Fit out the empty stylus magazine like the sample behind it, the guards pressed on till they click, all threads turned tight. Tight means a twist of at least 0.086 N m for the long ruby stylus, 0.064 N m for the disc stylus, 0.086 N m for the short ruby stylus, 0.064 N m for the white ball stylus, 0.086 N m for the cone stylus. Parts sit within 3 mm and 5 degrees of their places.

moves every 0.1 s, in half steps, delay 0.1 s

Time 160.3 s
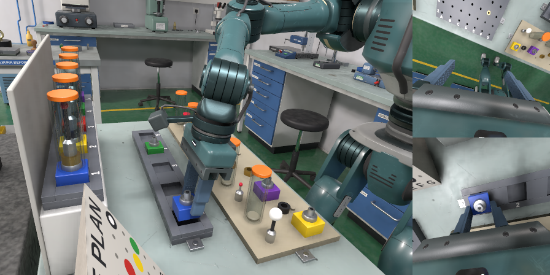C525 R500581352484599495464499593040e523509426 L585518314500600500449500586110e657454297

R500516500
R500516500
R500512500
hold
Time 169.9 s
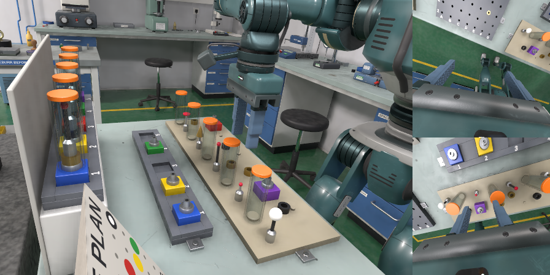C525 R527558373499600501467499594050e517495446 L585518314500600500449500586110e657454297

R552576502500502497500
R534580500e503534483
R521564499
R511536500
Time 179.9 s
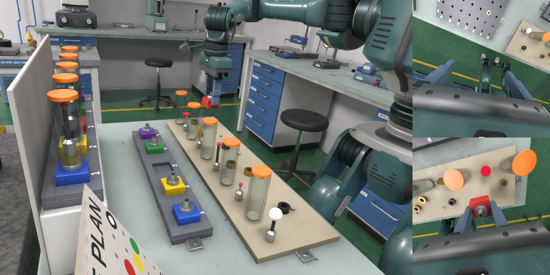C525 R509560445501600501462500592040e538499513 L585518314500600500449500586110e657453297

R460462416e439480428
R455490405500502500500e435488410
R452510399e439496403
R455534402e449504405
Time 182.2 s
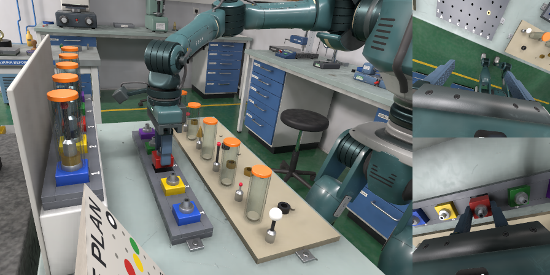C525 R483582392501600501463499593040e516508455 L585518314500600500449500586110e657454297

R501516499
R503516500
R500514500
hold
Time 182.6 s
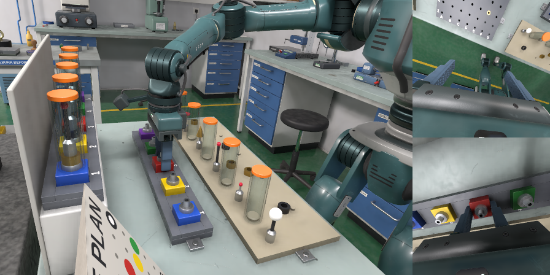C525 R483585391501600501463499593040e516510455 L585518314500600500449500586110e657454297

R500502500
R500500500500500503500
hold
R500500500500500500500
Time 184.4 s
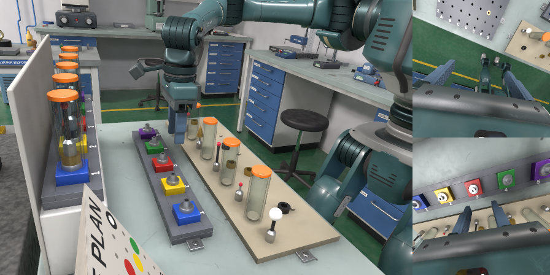C525 R493567400499600501466499594045e517499472 L585518314500600500449500586110e657454297

R575452566500508497500e521476585
R578468569501508499500e524488577
R578486569501508499500
R566524559501506499500
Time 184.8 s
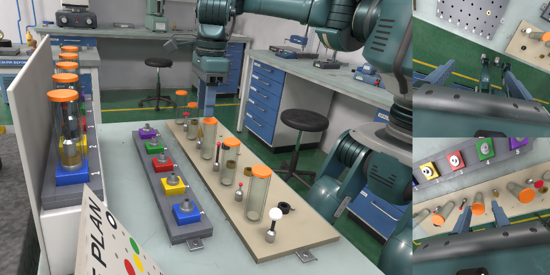C525 R509558414499600501472499596045e522496489 L585517314500600500449500586110e657454298

R550558546501506499500
R538586533
R528596523500502497500
R521586519
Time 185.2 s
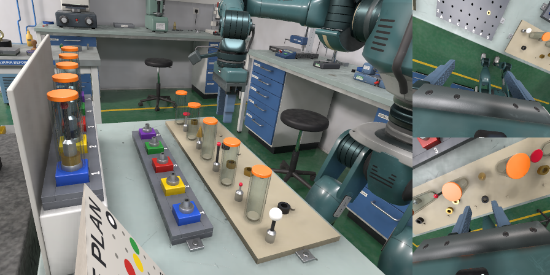C525 R519571423500600501475499597045e525502495 L585518314500600500449500586110e657454298

R515566513500502500500
R507536507
R503512503
hold
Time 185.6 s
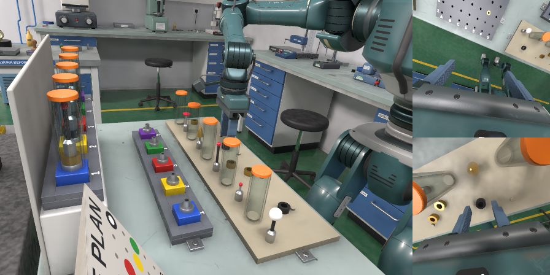C525 R521583425500600501476499597045e525505496 L585518314500600500449500586110e657454298

hold
R500506500
R499516499e496496493
R501520499e496498493
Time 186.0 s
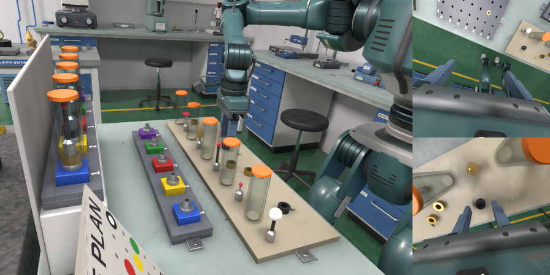C525 R522584425500600501476499597045e525505495 L585517314500600500449500586110e657454298

R500518500500500500475e499504499
R500514500
R499508499
hold
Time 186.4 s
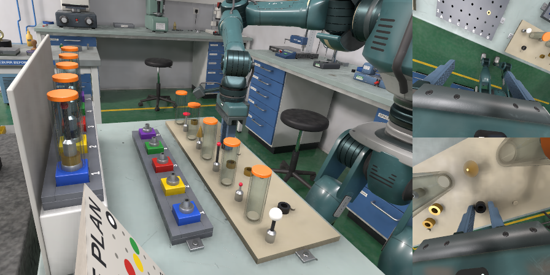C525 R521587425500600501476499597023e524506494 L585518314500600500449500586110e657454298

hold
hold
R499478499
R494452494500500500497
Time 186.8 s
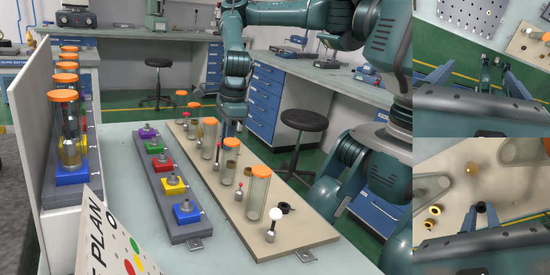C525 R521586425500600501476499597022e525506495 L585518314500600500449500586110e657454298

R485426487
R479410481
R473402478
R469406474
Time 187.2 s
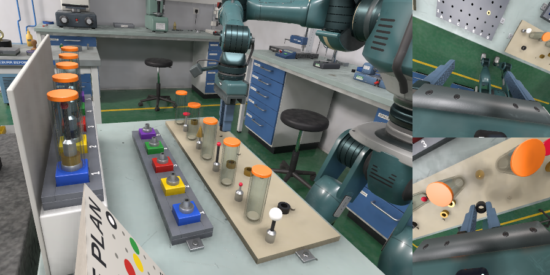C525 R517568421500600501476499597022e524500494 L585518314500600500449500586110e657454298

R459428464
R445452453e478476446
R434482441e475484437
R426506435
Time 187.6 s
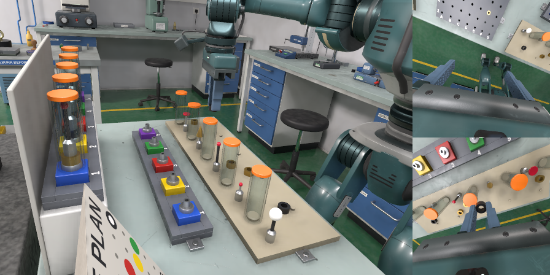C525 R506556412501600501476499597022e520495484 L585517314500600500449500586110e657454298

R426532435
R430548440
R436558443
R439560445
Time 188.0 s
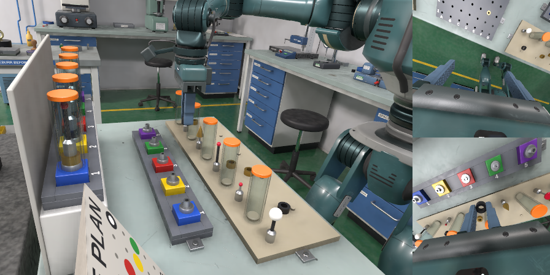C525 R491565399501600501476499597022e516499467 L585518314500600500449500586110e657453297

R448554455
R461542468
R479524484
hold
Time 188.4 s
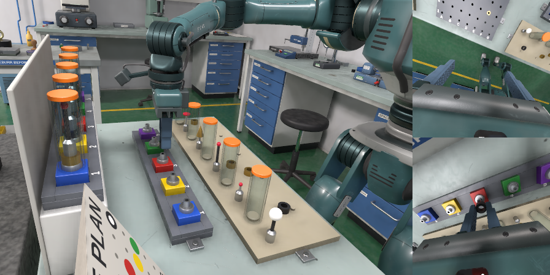C525 R483573392501600501476499597022e516504456 L585518314500600500449500586110e657453297

R499502499
hold
R500502500
R500506500
R500510500
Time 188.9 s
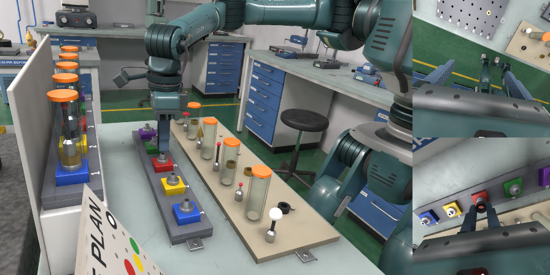C525 R483574391500600501476499597022e516505456 L585518314500600500449500586110e657453297

R500510500
R500510500
R500512500
R500512500
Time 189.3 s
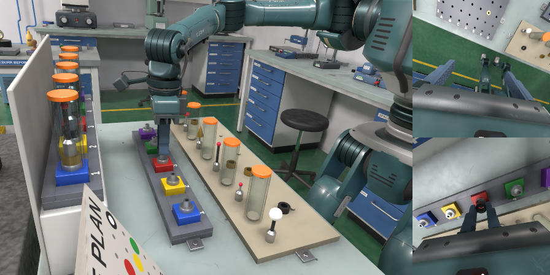C525 R483576391500600501476499597022e516506456 L585518314500600500449500586110e657453297

hold
hold
hold
R500508500
R500516500
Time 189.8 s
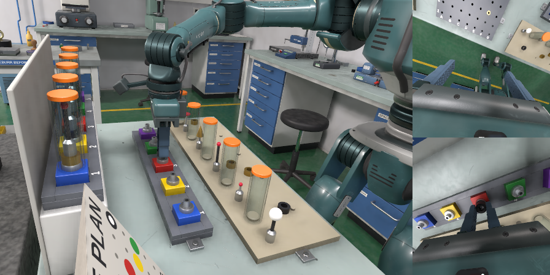C525 R483577391500600501476499597022e516506456 L585518314500600500449500586110e657453297

hold
R500504500500500500515
hold
hold
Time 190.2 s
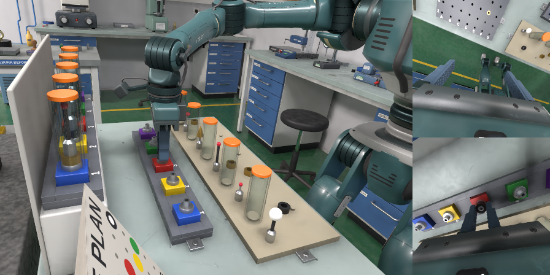C525 R483579391500600501476499597029e516507455 L585518314500600500449500586110e657453297

hold
hold
hold
R501474501
R507450502500502500508
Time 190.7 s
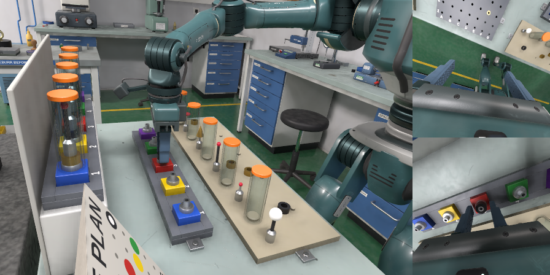C525 R483579391500600501476499597037e516506456 L585518314500600500449500586110e657453297

R531436500500504500500
R559438501500508500500
R582446504500512500500e501464535 Le501500501
R595456506501514499500
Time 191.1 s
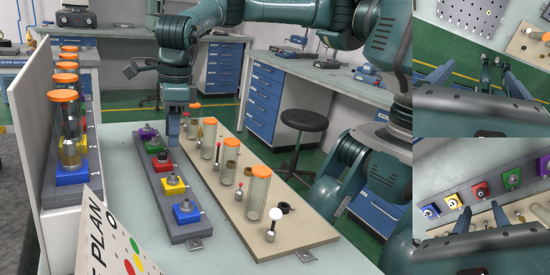C525 R491566392500600501480499598045e515499462 L585518314500600500449500586110e657453298

R603462506501516499500
R605466507501516499500
R603474506499516499500
R599486504499516499500
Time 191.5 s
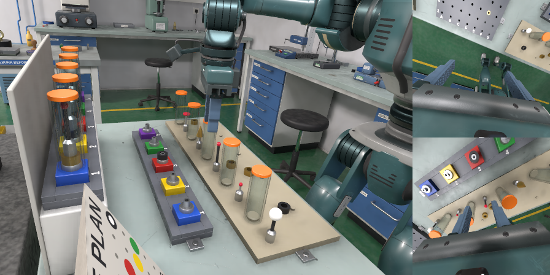C525 R513558393500600501492499600045e516495467 L585518314500600500449500586110e657453298

R579518504501512499500
R558552502501508499500
R541584502500506497500e497532489
R530596502499504499500
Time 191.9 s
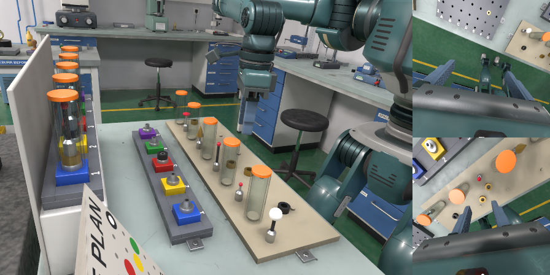C525 R528564394500600501500499600045e516499465 L585518314500600500449500586110e657453298

R520586500500502500500
R514564500500502500500
R507534499
R501512501
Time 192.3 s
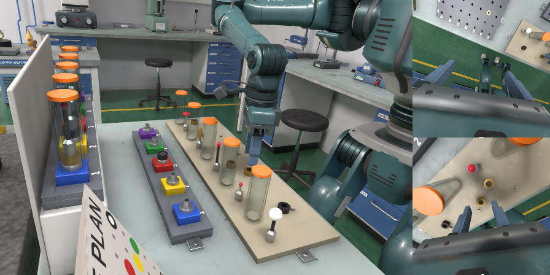C525 R532580394500600502502498600045e516506463 L585518314500600500449500586110e657453298

hold
hold
R500510500
R500520500
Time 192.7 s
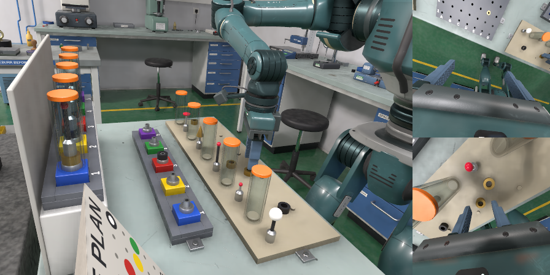C525 R532581394500600501502499600045e516506463 L585518314500600500449500586110e657453298

R501526499
R501526499500500500475
R500518500
R500510500
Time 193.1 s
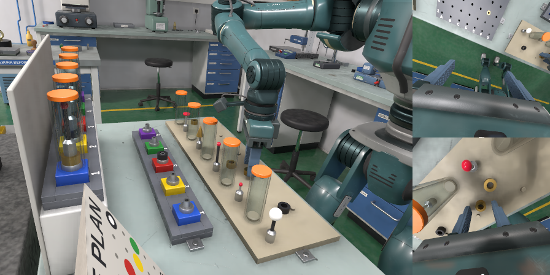C525 R532587394500600501502499600037e516509462 L585518314500600500449500586110e657453298

R500504500
hold
hold
R500502500500500500496
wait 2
R499476499
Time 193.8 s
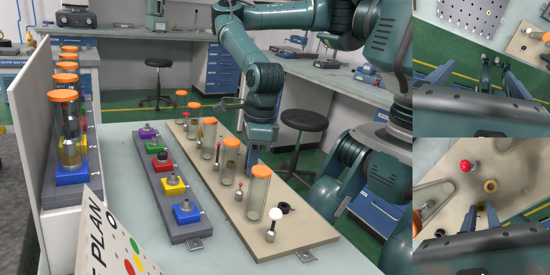C525 R532587394500600501502499600022e516509462 L585518314500600500449500586110e657453298

R496446496
R489418489
R485402481
R482396476
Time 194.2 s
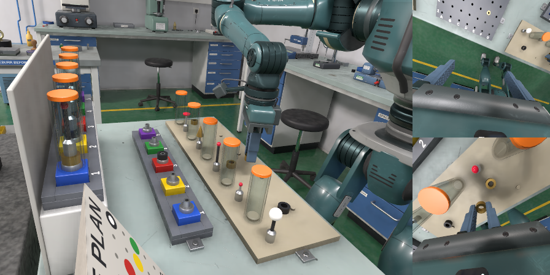C525 R530572392500600501502499600022e516502463 L585518314500600500449500586110e657453298

R476404470e500448480
R464432454
R451464439
R440498427
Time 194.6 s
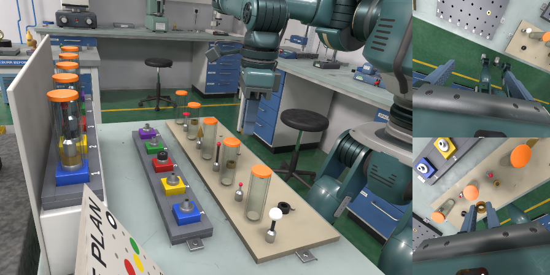C525 R523557382500600501502499600022e516494455 L585517314500600500449500586110e657454298

R435522421
R436540420
R437548421
R437554424
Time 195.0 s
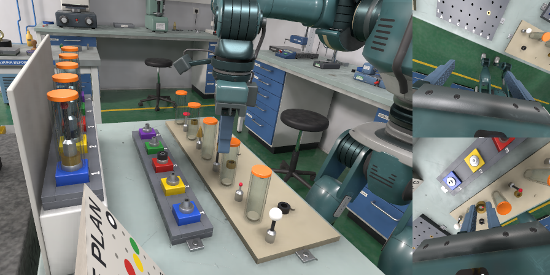C525 R509563366501600502502498600022e518499438 L585517314500600500449500586110e657453298

R440554427
R448548438
R461536454
R478520474
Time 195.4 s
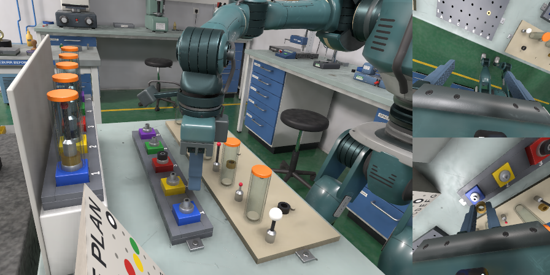C525 R499572353501600502502498600022e526506420 L585518314500600500449500586110e657453298

R492508491
hold
hold
R500506500
